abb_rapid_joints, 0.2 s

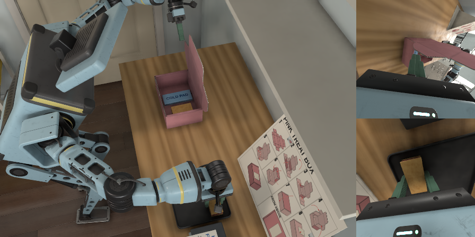R joints 136 52 -107 64 -81 87 -85, 613 -474 21, -2 -1 -100, -99 -10 2, 44. L joints 130 50 -73 80 -58 84 -140, 599 234 193, 8 -66 -74, 7 -74 67, 0. Torso joints 278. Base. Camera 447 -999 1271, 6 59 -80, 99 -13 -3
T_ROB_R: MoveAbsJ [136.1,52.1,-107.2,63.8,-80.7,86.5,-85.3], vmax, fine, tool0;
T_ROB_R: g_MoveTo 43.9;
T_ROB_L: MoveAbsJ [129.5,50.2,-73.2,79.9,-57.9,83.6,-140.2], vmax, fine, tool0;
T_ROB_L: g_MoveTo 0.0;
Set_torso [278.0];
Set_base [0.0,0.0,0.0];

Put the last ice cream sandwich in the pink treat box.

T_ROB_R: MoveAbsJ [138.6,51.9,-106.4,64.4,-80.6,89.7,-84.5], vmax, fine, tool0;
T_ROB_R: g_MoveTo 42.8;
T_ROB_L: MoveAbsJ [129.5,50.3,-73.2,79.9,-57.9,83.6,-140.2], vmax, fine, tool0;
Set_base [0.1,0.0,0.0];
